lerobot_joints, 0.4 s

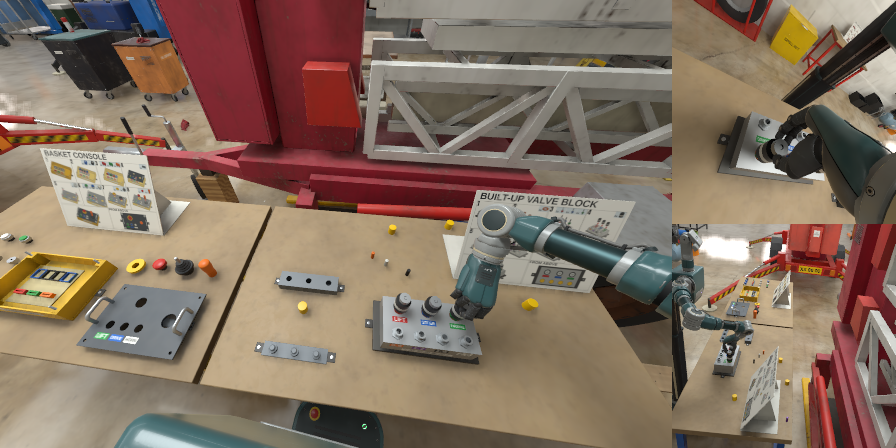R joints 85 58 -106 96 113 -95 -133, 399 -264 148, 1 0 -100, -98 19 0, 20, tips 13 28 124, 25 63 125, 7 62 125, -10 40 61, -21 40 55. Torso joints 828. Base. Camera 130 10 696, 64 13 -76, 19 -98 0
{"j1.pos": 85.1, "j2.pos": 57.8, "j3.pos": -106.3, "j4.pos": 96.1, "j5.pos": 112.6, "j6.pos": -94.6, "j7.pos": -133.2, "grip.pos": 21, "thumb_x.pos": 13.5, "thumb_y.pos": 27.6, "thumb_z.pos": 123.9, "index_x.pos": 24.5, "index_y.pos": 62.8, "index_z.pos": 125.2, "middle_x.pos": 6.5, "middle_y.pos": 61.9, "middle_z.pos": 124.6, "ring_x.pos": -9.9, "ring_y.pos": 40.4, "ring_z.pos": 61.3, "little_x.pos": -20.8, "little_y.pos": 39.9, "little_z.pos": 54.7, "t1.pos": 827.9, "forward.pos": 0.0, "left.pos": 0.0, "turn_left.pos": 0.0}

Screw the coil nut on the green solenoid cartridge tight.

{"j1.pos": 82.5, "j2.pos": 71.0, "j3.pos": -103.9, "j4.pos": 99.8, "j5.pos": 122.9, "j6.pos": -72.3, "j7.pos": -102.2, "grip.pos": 4, "thumb_x.pos": 17.4, "thumb_y.pos": 39.1, "thumb_z.pos": 120.9, "index_x.pos": 22.6, "index_y.pos": 55.2, "index_z.pos": 123.5, "middle_x.pos": 6.3, "middle_y.pos": 57.3, "middle_z.pos": 122.6, "ring_x.pos": -9.9, "ring_y.pos": 40.9, "ring_z.pos": 58.3, "little_x.pos": -20.8, "little_y.pos": 39.9, "little_z.pos": 52.1, "t1.pos": 829.1, "forward.pos": 0.0, "left.pos": 0.0, "turn_left.pos": 0.0}
